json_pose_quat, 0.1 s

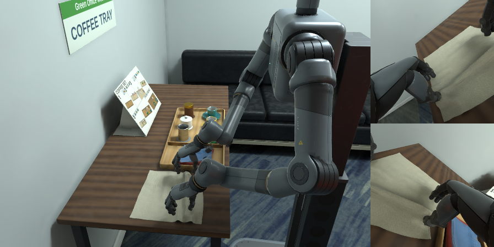R 435 -3 57, -1 5 -100, 100 3 -1, 49, tips 17 15 124, 27 80 125, 6 82 125, -16 84 121. L 417 213 57, -1 -5 -100, -100 -4 1, 42, tips 17 -17 124, 26 -74 125, 6 -76 125, -15 -75 121. Base. Camera 260 1018 868, 15 -86 -49, -99 -16 -2
{"right": {"position": [0.435, -0.003, 0.057], "rotation": [0.022, -0.696, -0.718, -0.013], "gripper": 0.049, "thumb": [0.017, 0.015, 0.124], "index": [0.027, 0.080, 0.125], "middle": [0.006, 0.082, 0.125], "ring": [-0.016, 0.084, 0.121]}, "left": {"position": [0.417, 0.213, 0.057], "rotation": [0.020, 0.722, -0.691, 0.015], "gripper": 0.042, "thumb": [0.017, -0.017, 0.124], "index": [0.026, -0.074, 0.125], "middle": [0.006, -0.076, 0.125], "ring": [-0.015, -0.075, 0.121]}, "base": [0.000, 0.000, 0.000]}

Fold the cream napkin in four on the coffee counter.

{"right": {"position": [0.448, -0.005, 0.061], "gripper": 0.042, "thumb": [0.017, 0.017, 0.124], "index": [0.027, 0.075, 0.125], "middle": [0.006, 0.077, 0.125], "ring": [-0.015, 0.073, 0.121]}, "left": {"position": [0.434, 0.211, 0.057], "rotation": [0.019, 0.722, -0.691, 0.015], "gripper": 0.038, "thumb": [0.017, -0.020, 0.123], "index": [0.026, -0.070, 0.124], "middle": [0.006, -0.071, 0.124], "ring": [-0.015, -0.073, 0.121]}}
